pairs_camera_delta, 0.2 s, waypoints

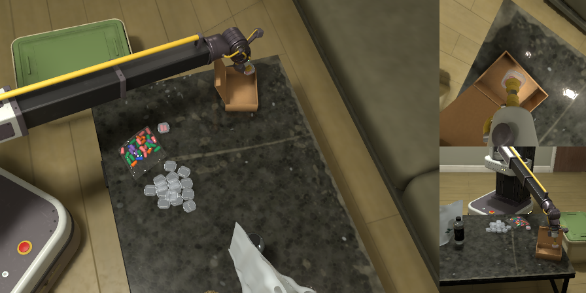R 97 -265 1566, 28 27 92, 85 37 -37, 0. Camera 1359, 4 -46 -89

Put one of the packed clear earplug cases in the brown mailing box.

position x=-4 y=+5 z=+6 rotation rx=-1.5 ry=-1.8 rz=+0.9
